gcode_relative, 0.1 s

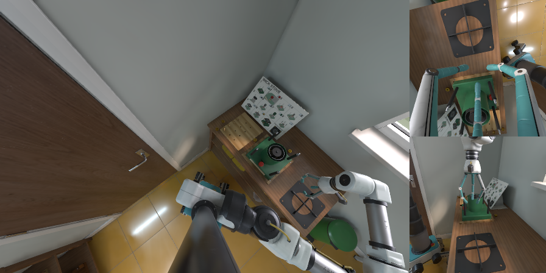R 298 -509 238, -1 0 -100, -33 94 1, 52, tips 0 -33 200, 28 16 199, -28 16 200. Base. Camera 30 10 1137, 34 15 -93, 39 -92 -1

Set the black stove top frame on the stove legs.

G91 G1 X-7.6 Y-17.0 Z-12.6 A0.0 B0.0 C-0.4 S52.2
